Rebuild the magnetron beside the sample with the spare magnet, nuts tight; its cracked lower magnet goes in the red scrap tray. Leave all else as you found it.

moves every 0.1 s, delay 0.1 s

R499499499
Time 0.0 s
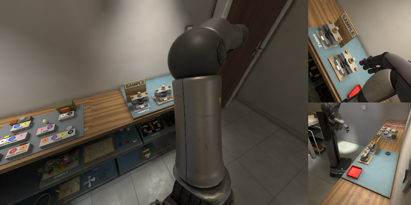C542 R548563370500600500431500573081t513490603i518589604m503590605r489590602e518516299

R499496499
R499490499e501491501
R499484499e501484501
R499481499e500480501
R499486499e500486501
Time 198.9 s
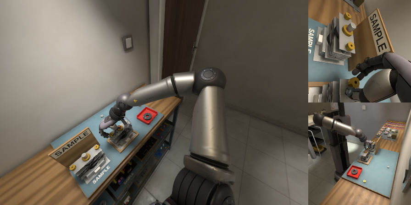C542 R451613324500600500406500467024t512522604i520557605m505558605r492534553e541545324

R499500501500437500500t500499500
R499499499500433501500
R498499498500431501500
R499499498500431501500
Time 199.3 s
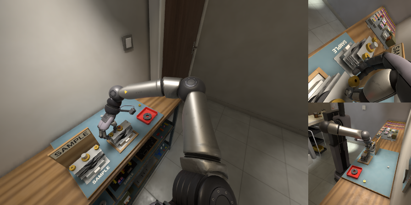C542 R451613324500600500455500411025t512521604i520558605m505558605r492534555e528554328

R499499498500431500500
R499499498500431500500
R499499498500431499500
R500499498500431499500
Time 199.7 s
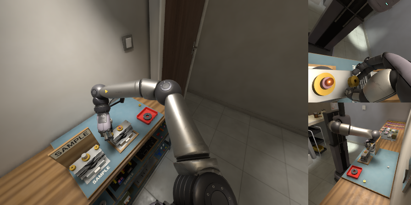C542 R451613324499600500536500407025t512521604i520558605m505558605r492534555e509556327

R500499498500432499500
R500499498500432500500e470482482
R499499498500432500500e475468476
R500499498500432500500e482459473
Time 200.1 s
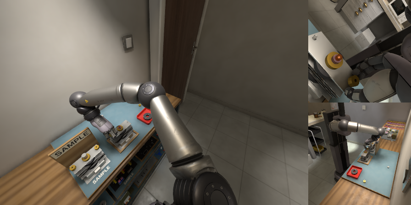C542 R450613324499600500593501463025t512521604i520558605m505558605r492534555e498551321

R501499498500432500500
R502499499500432500500
R502499499500431500500
R501499499500431500500
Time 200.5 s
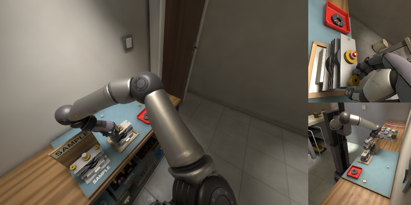C542 R451613324500600500590501543025t512521604i520558605m505558605r492534555e498541316

R500499498500432500500
R500499498500432500500
R500499498500432500500
R501500499500432500500
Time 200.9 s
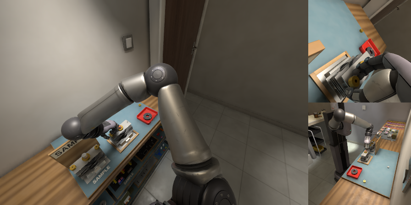C542 R451613324500600499539501592025t512521604i520558605m505558605r492534555e506537317

R501500499500432500500
R500499499500432500500
R500499498501432501500t500503500i500497500m500496500
R500499499501436501500t500504500i500496500m500495500
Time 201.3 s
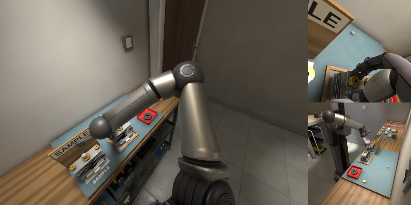C542 R451613324500600499450501587024t512521604i520557605m505558605r492534555e530539322

R500499499501443501500i500496500m500495500
R499499499501459501500t500503500i500496500m500496500
R499499499500479500500t500503500m500499499
R499500499500508500500m500500499
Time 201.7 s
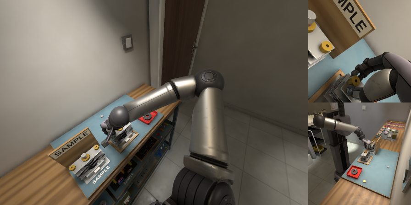C542 R451613324500600500413500550016t512525604i520553605m505553606r492534555e541544323

R499500498500533499500m500498499
R499499498500552499500t501505499i499497499m500495499r500500498
R499499499500563500500t501506498e447479493
R499499499501567500500t501507498i499496499m500494498r500500497
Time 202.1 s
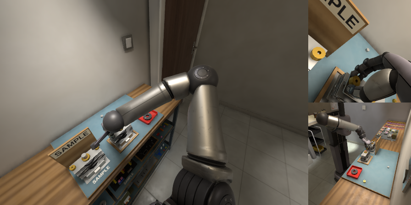C542 R451613324501600499439501579014t512527604i520552605m506553605r492534554e535540322

R499499499501569500500t501508498i499496499
R499499499501569500500t501509497i499495498m499494497r500500498
R499499499501569500500t501511496m499494497r500500498
R500499499501568500500r500500498
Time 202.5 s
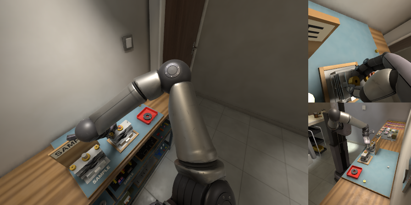C542 R451613324500600499517501599013t513527604i520551605m505552605r492534552e515535319

R500498499501568500500t501512497i499494499m500493498r500500498
R500498498500568500500r500500498
R500498498500568500500
R500499499500568500500t501512496m500492497r500501498
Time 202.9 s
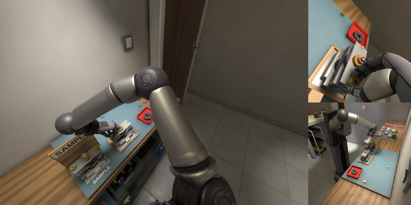C542 R451613324499600500584501555012t512527604i520551605m505552605r492534549e500538315

R500499499500568499500
R500499499500568499500t501509497i499495498m500493497
R500499499500568500500t501508497i499496498m499494497r500501499
R500499499500568500500t501507498m499494498
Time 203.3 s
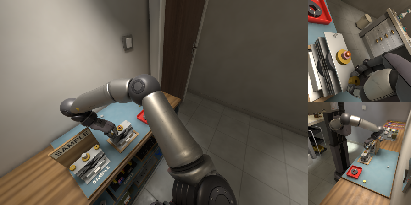C542 R451613324500600500597500476012t512527604i520551605m506552605r492535548e495544316

R500499499500568500500t501510497m499493497
R500499498500568500500t501511496i499495498e534510520
R500499498500568500500t501512496m500493497e548518525
R500499498500569500500i499494498e559523526
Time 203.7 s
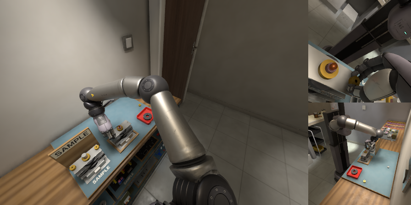C542 R451614324499600500539501408012t513527604i520551605m505551605r492536547e506549324

R500498498500569500500t500507498i499496499m500495498
R500498498500569499500
R500498498499568500500t500508498e558496501
R500499499499568500500t500509497m500494498
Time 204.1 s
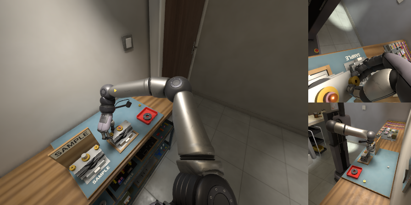C542 R451614324500600501459501409013t512527604i520551605m505552605r492536547e526552328

R500499499499568501500t500510497
R499498498500564501500t500512496i499495499m500493497
R499498498500557501500t500509498i500496499m500494498
R499498498499541501500t500503499i500499499m500498499e505463480
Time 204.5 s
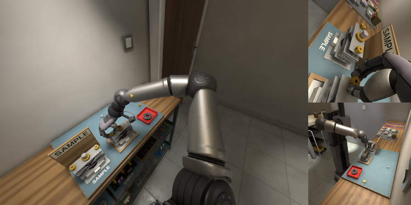C542 R451613324500600501410501456012t512527604i520551605m506552605r492536547e538547325

R499498499499525501500t501499500i500501500m500501500
Rt501498500i500503500m500502500
R500499500t501497500i500504501m500503500
Rt501497500i500505500m500504500
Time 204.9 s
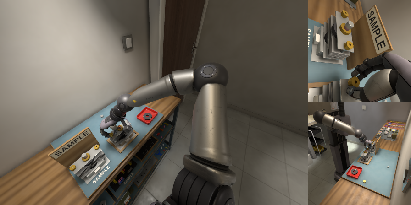C542 R451613324499600500401499484017t511524604i520553605m506554606r492536547e540537320

hold
Rm500503500r500499504
R499500498500497499500t501499500i500502500
R499500498500482499500t501499500r500500505
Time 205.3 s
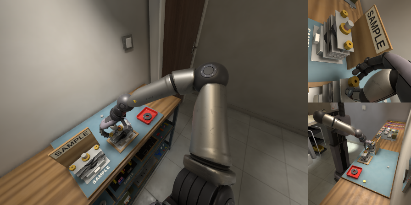C542 R451613324499600500401499484023t512522604i520557605m506558606r492535549e540537320

R499500499500464499500r500499505
R500500501500447500500
R500499501500437501500r500499503
R499499500500433501500
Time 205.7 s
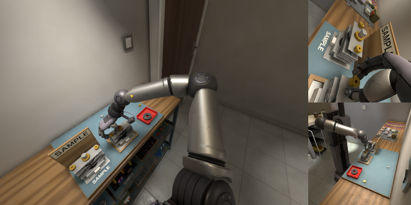C542 R451613324501600500417501444025t513521604i520558605m506558606r492534554e538547325

R498499498500431501500
R498499498500431500500
R499499498499431500500
R500499498500431500500
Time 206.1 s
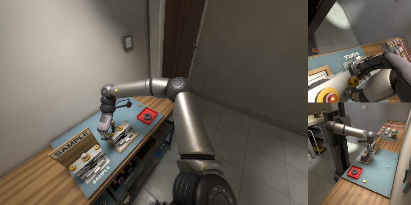C542 R451613324500600500495500400025t513521604i520558605m506558606r492534555e518554328

R500499498500431500500
R500499498500431500500
R500499498500432499500
R499499498500432499500e470485482
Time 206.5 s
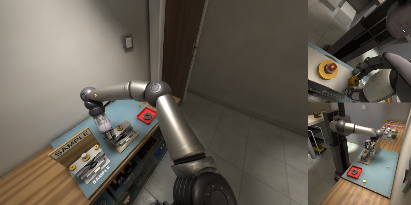C542 R451613324499600500570500429025t513521604i520558605m506558606r492534555e502555324

R499499498501432500500e475470477
R500498498501432500500e482459473
R501498498500432500500e493461477
R502498498500432499500
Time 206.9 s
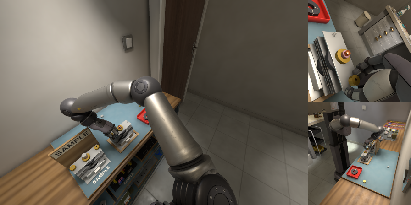C542 R450613324499600500600501493025t513521604i520558605m506558606r492534555e496547318

R501499499500431499500
R501500499500431500500
R500499499500432500500
R500499498500432500500
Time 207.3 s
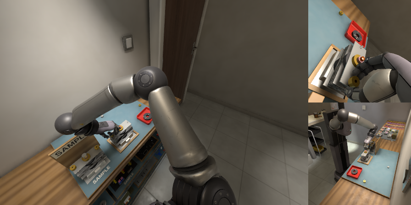C542 R451614324500600500572500569025t513521604i520558605m506558606r492534555e499538315

R500499498500432500500
R501499498500432500500
R501499499500432500500
R501499499500432500500
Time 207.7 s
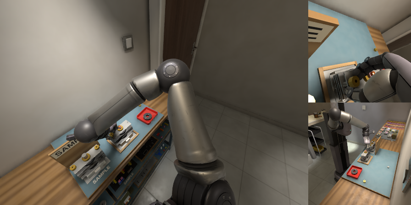C542 R451614324500600500489500599025t513521604i520558605m506558606r492534555e519535319

R500500499500432500500t500503500i500497500m500495499
R500500499500436500500t500504500i500496500m500494499
R500499499501443501500
R499498499501459501500t500503500i500496500m500496500
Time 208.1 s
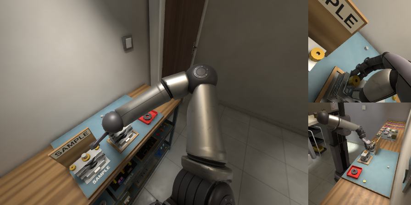C542 R451614324501600499428501569019t513524604i520555605m506554605r492534555e534539322

R499498499501479501500t500503500i500496500m500501500
R498499498500508500500t500499500i499500500m500499500e496500501
R499500498500533499500t500504499i499499499m499498499r500500499
R499500498500552499500t500505498i499498499m499496498r500500497
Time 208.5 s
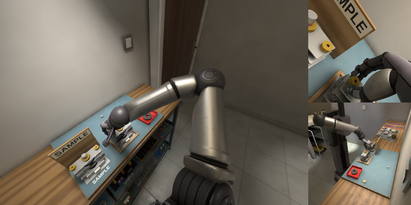C542 R451613324500600500417500555016t513525604i520553605m506554605r492534555e541542322

R499499499500562500500m500496499
R499499499501567500500t501505499m500496499
R499499499501569500500t501506498i500497499r500500498
R499499499501569500500t501508498i500497499m500495498r500500498
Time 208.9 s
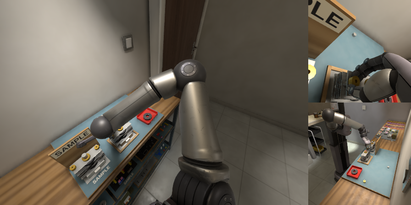C542 R451614324500600499485501599014t513527604i519553605m505553605r492534552e519534319

R499499499501569500500t501509498i500496499r500500498
R500499499501568500500t501510497i499496499m500494497r500500498
R499499499501568500500r500500498
R500499499500568500500t501512497i499495499m499493498r500500498
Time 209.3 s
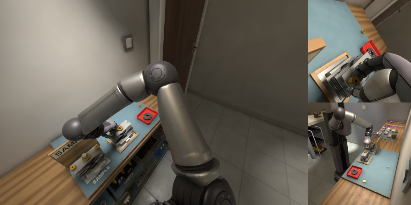C542 R451614324500600500555500584013t513527604i520552605m506552605r492534550e506535316

R500499499500568500500r500501498
R500499499500568500500
R500499499500568499500
R500499499500568500500
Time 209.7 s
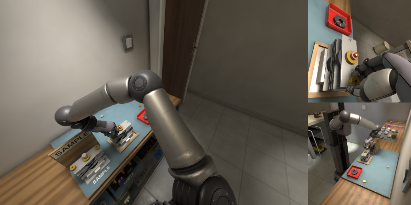C542 R451614324500600500600500507012t513528604i520552605m505552605r492535548e495542315

R500499499500568500500i499494498m500493497r499501499
R500499499500568500500
R500499498500568500500
R500499498500568500500t501509497i499495499m500494498e536514522
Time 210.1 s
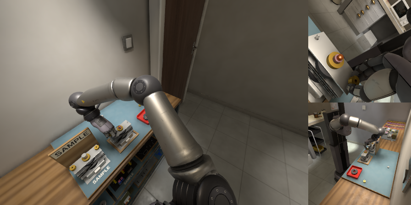C542 R451614324500600500579500439012t513528604i520552605m505552605r491536547e496546318

R500499498500568500500t501507498i499496499m500495498e550522528
R501499498499569500500e559524527
R501499499499569500500t500509497e562519520
R500499498500569499500t500508497m500496498
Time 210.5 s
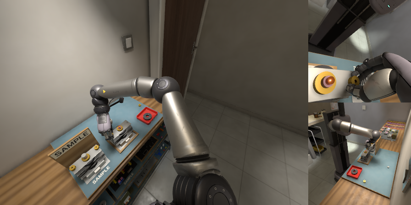C542 R451614324499600500509500400013t513527604i520552605m505552605r491536547e511551326

R500499498500569499500e560501503
R500499498500569500500
R500499498499568501500t501510497m500495498
R499499498499564501500t501511497i499495498
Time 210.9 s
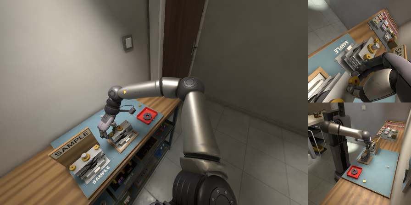C542 R451614324501600501433501426013t513527604i520552605m505552605r491536547e532553328

R499498498499557501500t501509498i499496499e520464480
R499498498499540501500t500503499i500499499m500498499
R499498499500524501500t500499500i500501500m500501500
R499499499500511500500t501498500i500503500m500502500
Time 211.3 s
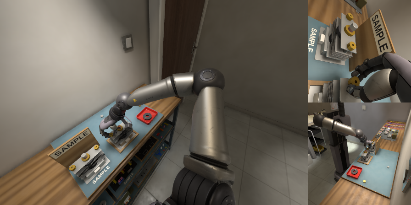C542 R451613324500600500402500478014t512526604i519552605m506553605r491536547e541542322

Rt501497500i500504501m500504500
Rt501497500i500504501m500504500
Ri500503500
Ri500502500m500502500r500499503
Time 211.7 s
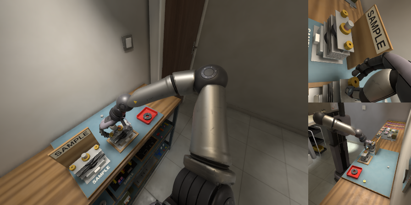C542 R451613324500600500401500485022t513522604i520556606m506557605r491536547e540539321

R500499499500497500500t500499500i500502500r500499504
R500500499500482500500t500499500r501499504
R500500500500465500500r501499505
R500500501500449500500t500499500r500499504
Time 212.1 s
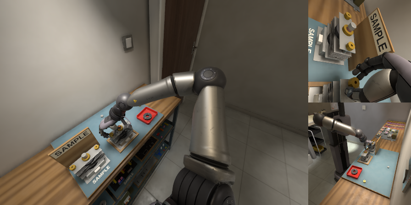C542 R451613324500600500404500474024t513522604i520558605m506558605r491535551e541541322

R499499501500440500500r500499504
R498499499500435501500
R498499498499434501500
R499499498499434501500
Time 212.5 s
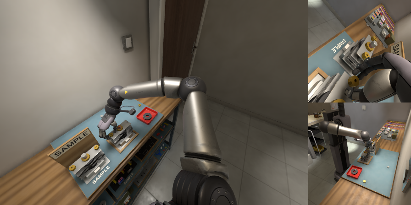C542 R451613324500600501444501417025t513521604i520558605m506558605r492533555e533552328

R499499498500434500500
R499499498500434500500
R499499498500434500500t500503500i500495500m500496500
R500499498500438500500t500504500m500495500
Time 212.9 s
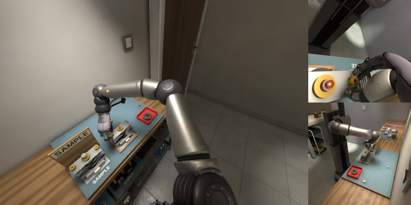C542 R450613324500600500529500404024t513521604i520557606m506557605r492533555e510556327

R500499498500445500500i500494500m500495500
R500499499500461499500t500503501m500496500
R500499499t500503501i500499500
R500499499501508500500t500502499i500497499m500498499
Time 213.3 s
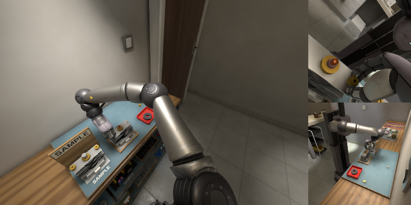C542 R451613324500600499573499432016t513525605i520554606m506552606r492533555e501556324

R500500500501532500500t501506497i500495498m499497498r500501498
R501500500501551500500i499494498r500500497
R501499500500560500500t501507498m500497498
R501499499500564500500t502508498i499494498m500496499r500500498
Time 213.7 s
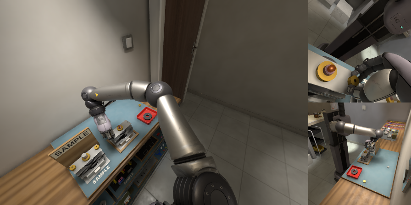C542 R451613324500600501533501406013t512526603i520552605m505551604r492534553e509555327

R501498499500566500500t503510498i499493498m500496499r500500498
R501499499499567500500t503510497r500500498
R501499498499567501500t503511497i499492498m500495498r500500498
R501499498499567501500r500500498
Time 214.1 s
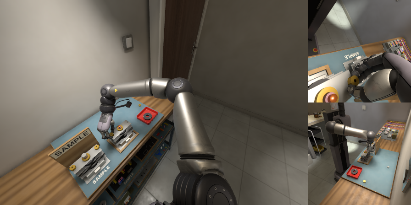C542 R451613325501600501465501406012t512527604i520552605m505551605r492534551e523554329

R501499498500566501500r500500498
R501499497500562501500r500501498
R501498497499555501500t503508498i498494498m500496499
R500498497499540501500t501503499i499498499m500499499r500500501
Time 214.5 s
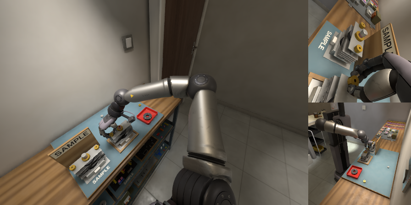C542 R451613325500600501407501464012t511527604i521552605m505550605r492535548e540546324

R500498497499524501500t500499500i500501500m500501500
R500499497500511500500t500498500i501502500m500502500
Rt501497500i501504500m500503500
Rt501497500i500505500m500504500
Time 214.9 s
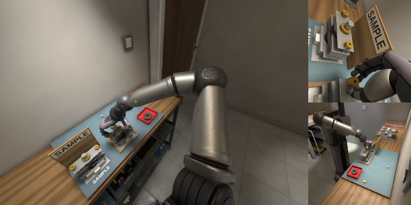C542 R451613324500600500401500484016t510525604i521553605m505553605r492534550e541540321

hold
Rt500499500i500503500m500503500
R500498499t501497500i500504500m500504500r500500503
R500491499t501496500m500504500r500500504
R500483500500498500500t501496501i499502500r500500504
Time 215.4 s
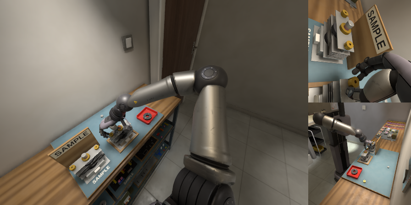C542 R451613324500600500401500484023t511522604i521558605m505557605r492534550e541540321

R501475504500485500500r500500503
R503472510500470500500r500500502
R505477515500456500500m500501500
R506485519500448500500
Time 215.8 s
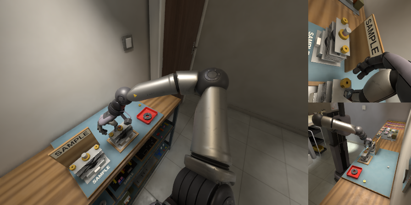C542 R451606326500600500405500470030t512518605i520561605m505560605r492534555e543543323

R505491519500444500500
R505494519500443501500
R506495520499443501500
R507496521500443500500
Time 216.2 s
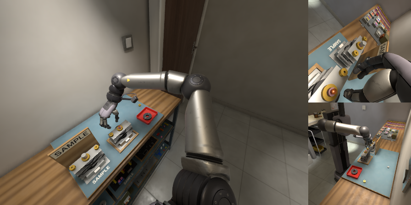C542 R454602333500600500448500414030t512518605i520561605m505561605r492534555e529551327

R508496522500443500500
R508497522501444500500
R508499521500447500500
R507501520501451499500e458501490
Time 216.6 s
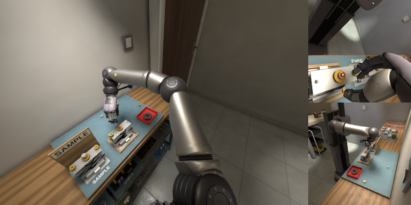C542 R457601341499600500513500401030t512518605i520561605m505561605r492534555e512553327

R508504521501451499500e458489483
R508506524502450499500e460483478
R509507527501448500500e469487481
R510508529501447500500
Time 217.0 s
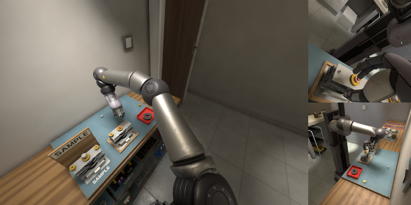C542 R459603349500600499567500426030t512518605i520561605m505561605r492534555e498550321

R511510531501447500500
R512512531501448500500
R511512532501450500500
R512513534501451500500
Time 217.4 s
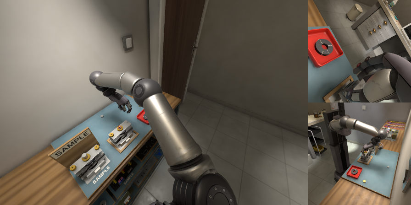C542 R462607359500600499596500472030t512518605i520561605m505561605r492534555e497550320

R512515536501453500500
R513517538500455500500
R514519541500459500500
R515522543500462500500
